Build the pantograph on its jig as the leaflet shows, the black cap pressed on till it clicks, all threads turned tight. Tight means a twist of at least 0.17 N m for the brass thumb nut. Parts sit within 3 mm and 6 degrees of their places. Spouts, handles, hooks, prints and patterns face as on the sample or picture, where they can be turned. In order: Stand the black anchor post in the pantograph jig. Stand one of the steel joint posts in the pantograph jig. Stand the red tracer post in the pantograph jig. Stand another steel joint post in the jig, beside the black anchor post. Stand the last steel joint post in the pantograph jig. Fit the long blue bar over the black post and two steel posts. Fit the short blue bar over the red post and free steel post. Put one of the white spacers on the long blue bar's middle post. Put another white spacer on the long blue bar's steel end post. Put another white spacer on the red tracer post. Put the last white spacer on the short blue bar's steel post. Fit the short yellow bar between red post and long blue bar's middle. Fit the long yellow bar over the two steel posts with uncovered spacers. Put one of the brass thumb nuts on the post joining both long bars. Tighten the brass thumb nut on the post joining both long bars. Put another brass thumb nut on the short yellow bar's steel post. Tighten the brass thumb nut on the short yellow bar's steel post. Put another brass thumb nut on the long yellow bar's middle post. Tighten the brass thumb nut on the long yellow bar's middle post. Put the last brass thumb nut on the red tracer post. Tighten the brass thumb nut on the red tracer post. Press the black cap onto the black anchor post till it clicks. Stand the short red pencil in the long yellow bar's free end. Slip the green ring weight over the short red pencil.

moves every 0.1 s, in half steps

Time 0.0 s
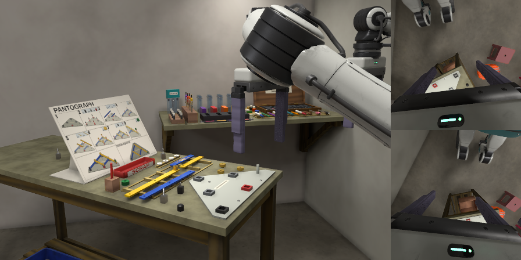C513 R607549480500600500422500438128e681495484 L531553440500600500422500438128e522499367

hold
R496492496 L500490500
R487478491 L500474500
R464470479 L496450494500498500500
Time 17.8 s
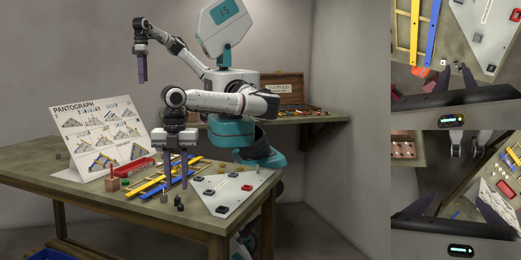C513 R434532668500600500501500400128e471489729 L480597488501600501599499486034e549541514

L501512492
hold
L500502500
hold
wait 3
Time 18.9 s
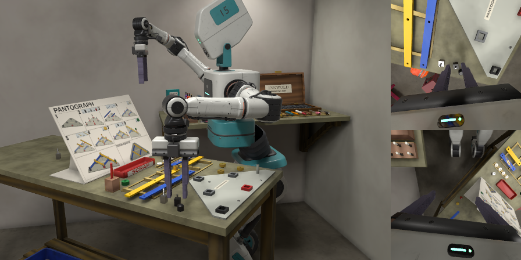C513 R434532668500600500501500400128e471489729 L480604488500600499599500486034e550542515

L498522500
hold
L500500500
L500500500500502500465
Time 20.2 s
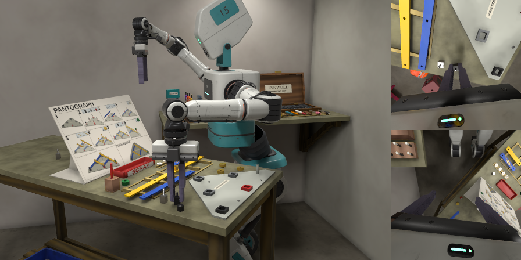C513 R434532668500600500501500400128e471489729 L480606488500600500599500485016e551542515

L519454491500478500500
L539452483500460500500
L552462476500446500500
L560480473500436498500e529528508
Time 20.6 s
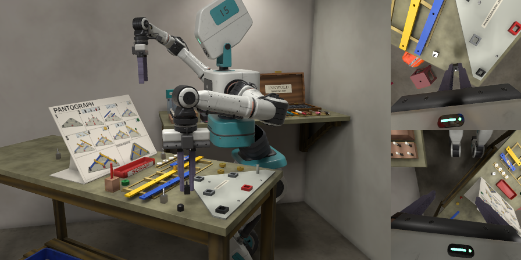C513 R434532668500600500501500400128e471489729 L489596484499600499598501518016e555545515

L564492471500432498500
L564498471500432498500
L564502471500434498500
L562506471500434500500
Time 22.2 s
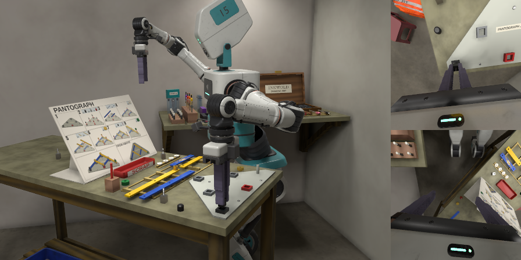C513 R434532668500600500501500400128e471489729 L512601473500600500552500586016e568551519

L500506502
L500510502
L500510500
L500510500
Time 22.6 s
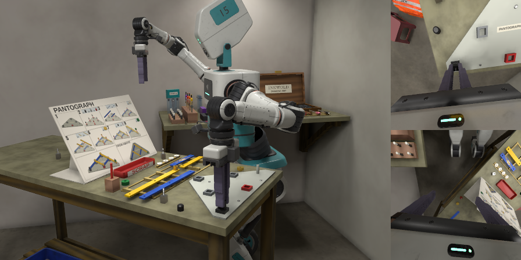C513 R434532668500600500501500400128e471489729 L512603473501600500552500586016e569551519

L500510500
L500510500
L500510500
hold
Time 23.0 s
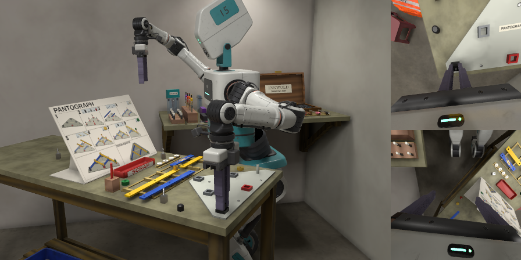C513 R434532668500600500501500400128e471489729 L512605473500600500552500586016e569551520

L500502500
hold
hold
L500502500500500500511
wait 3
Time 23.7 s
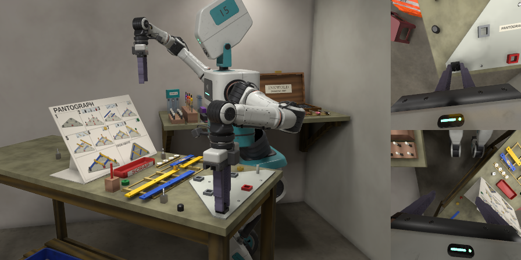C513 R434532668500600500501500400128e471489729 L512606473500600500552500586027e569551520

hold
hold
L500484500
L498464502
L493444515500502500500
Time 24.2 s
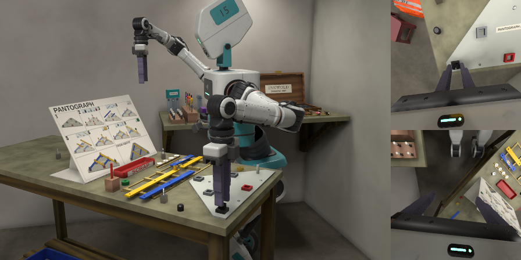C513 R434532668500600500501500400128e471489729 L512600474500600500552500585027e569551519

L488434531500504500500e500482498
L476448560500508500500e508472499
L466470585500512500500e514474503
L463488595500514500500e512478503
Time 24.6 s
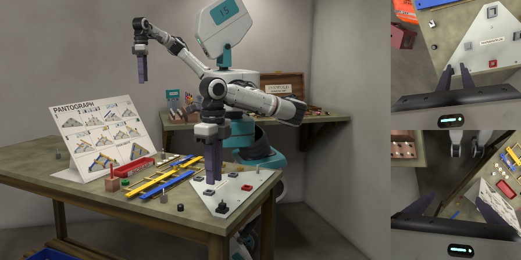C513 R434532668500600500501500400128e471489729 L506591488500600499558501581027e570546520

L461496597502514500503e504480500
L461500599502514500500e496492498
L459500599502514500500e488502495
L459500599502514500500
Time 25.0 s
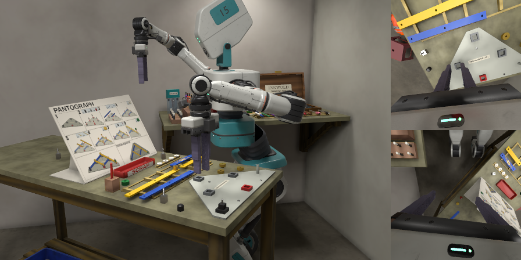C513 R434532668500600500501500400128e471489729 L499590507500600498565501576030e570544519

L461502597502514500500
L461502597502514500500
L459500599502514502500
L459500599502514502500
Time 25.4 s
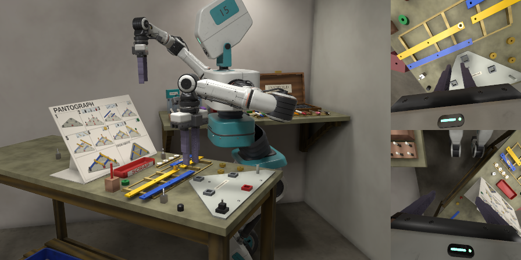C513 R434532668500600500501500400128e471489729 L489590531500600499574501567030e562542517

L461500597502514500503
L461500597502514500500
L461500597502514500500
L461500597502514500500
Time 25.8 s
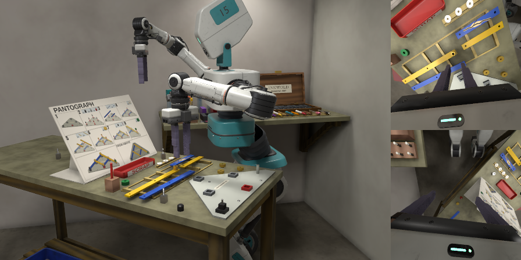C513 R434532668500600500501500400128e471489729 L481590552501600499581500559033e545539514

L461500597502514500500
L459500597502514502500e405480511
L459500597502514502500
L461500597502514500500
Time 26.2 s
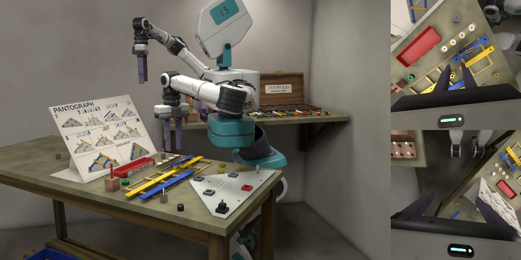C513 R434532668500600500501500400128e471489729 L472590574500600499587500550033e523535517

L461502597502514500500
L461502597502514502500
L461502597502514502503e408482553
L463508591502514500500
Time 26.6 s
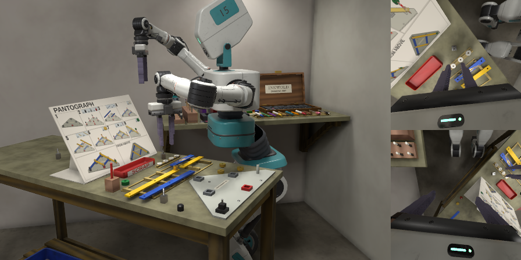C513 R434532668500600500501500400128e471489729 L464591595500600499591500541033e500532527

L466514581500512500500
L478520554500508502500
L490524527502504502500
L497518508502502502500
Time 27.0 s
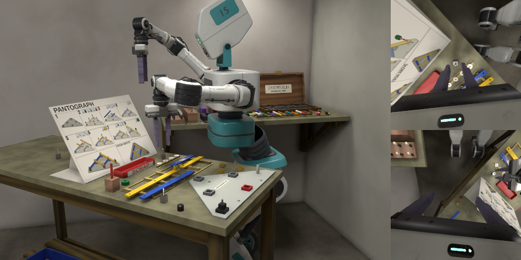C513 R434532668500600500501500400128e471489729 L460596605500600500593500536036e489532536

hold
hold
hold
hold
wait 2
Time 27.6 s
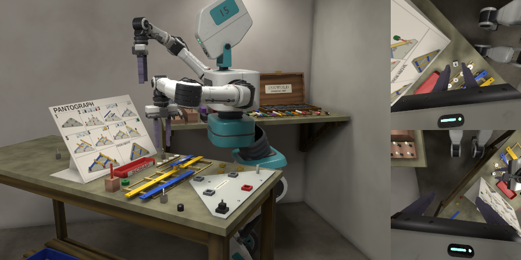C513 R434532668500600500501500400128e471489729 L460596605500600500593500536036e489533536

L498512500
L498524498
L500536498
L500540498502498500500
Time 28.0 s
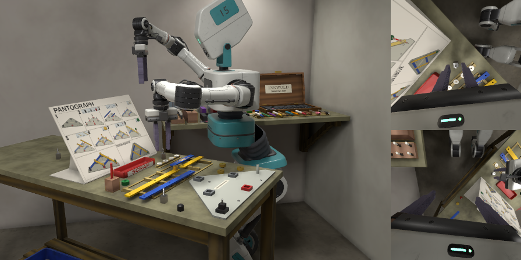C513 R434532668500600500501500400128e471489729 L460601605500600500593500535036e489535536

L500536500
L500528500500500500500
L500516500
hold
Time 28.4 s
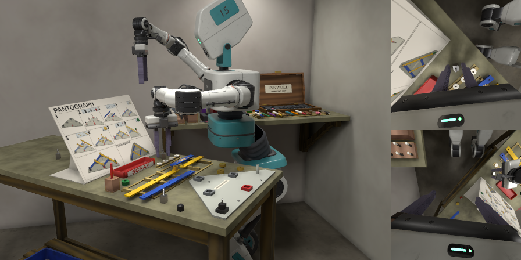C513 R434532668500600500501500400128e471489729 L460607605500600500593500536036e489538536

hold
L500500500500500500464
hold
hold
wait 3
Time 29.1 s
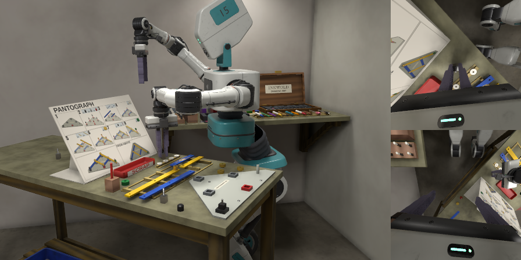C513 R434532668500600500501500400128e471489729 L460607605500600500593500536016e489538536

hold
hold
L500482500
L504464496500498500500
L516450471500492500500
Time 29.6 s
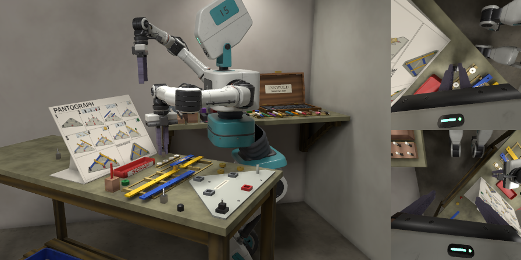C513 R434532668500600500501500400128e471489729 L460603605500600500593500537016e489537535

L532450443500484500500
L542464423500480500500
L549482410500476498500e596496441
L551492404500474498500e608504444
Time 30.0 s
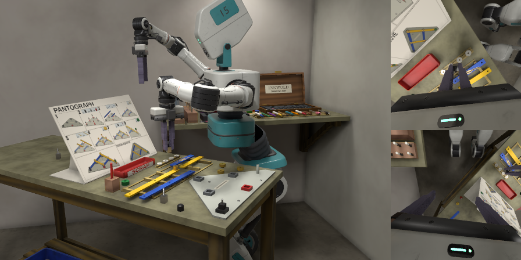C513 R434532668500600500501500400128e471489729 L468595589500600501587500550016e506534524

L553498404498474498500e616510449
L553500404498474498500
L553500404498474498500
L551500402498474500500
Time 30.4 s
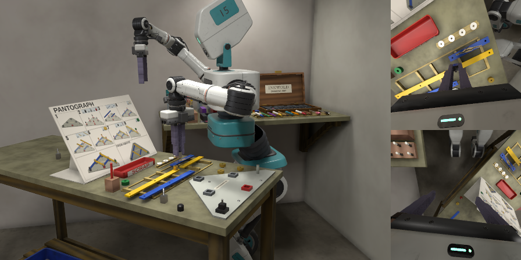C513 R434532668500600500501500400128e471489729 L480595568500600501575500566016e532538515

L551500404498474500500
L553500404500474498500
L551504404500474498500
L547510410498476498500
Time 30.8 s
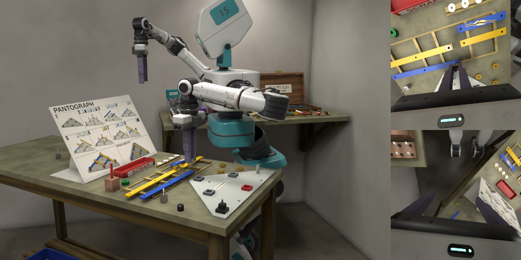C513 R434532668500600500501500400128e471489729 L491595547500600501561499579016e558541516

L540516423498480500500e572516523
L526524452498486500500
L511530481
L502520496
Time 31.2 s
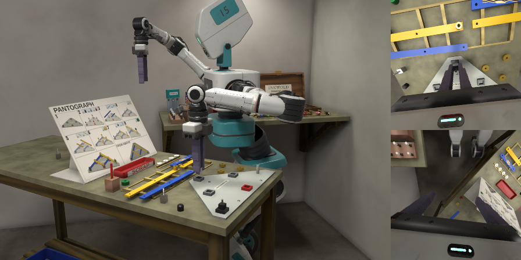C513 R434532668500600500501500400128e471489729 L497600535500600500552500585016e570544519

hold
hold
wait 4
L500502500
L498506500502498500500
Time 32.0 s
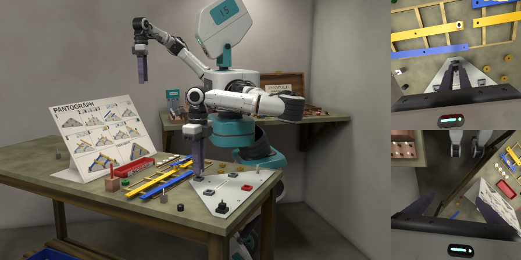C513 R434532668500600500501500400128e471489729 L497601535500600500552500585016e570544519

L498508500
L500510500
L500510500
L500510500
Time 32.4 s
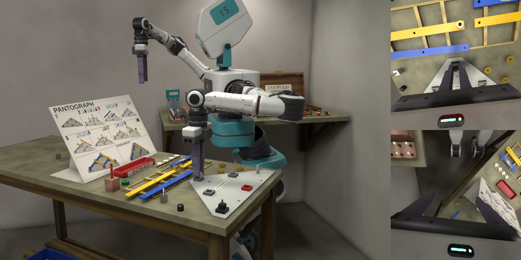C513 R434532668500600500501500400128e471489729 L497603535500600501551499586016e570543519

L500510500
L500510500
L500506500
L500502500
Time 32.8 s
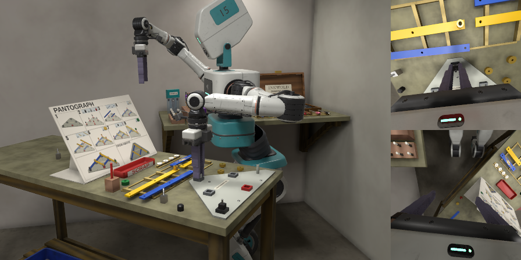C513 R434532668500600500501500400128e471489729 L497605535500600501551499586016e570543519

hold
hold
L500502500500500500511
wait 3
L500502500
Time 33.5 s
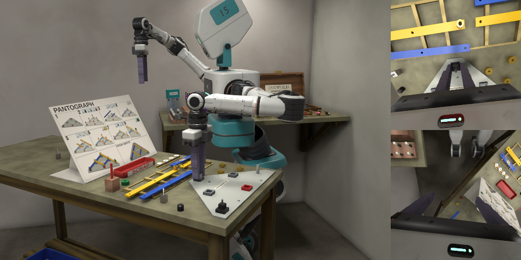C513 R434532668500600500501500400128e471489729 L497606535500600501551499586027e570543519

hold
hold
hold
R496500498500506498497 L500482500
R494500496500514498500 L500462500
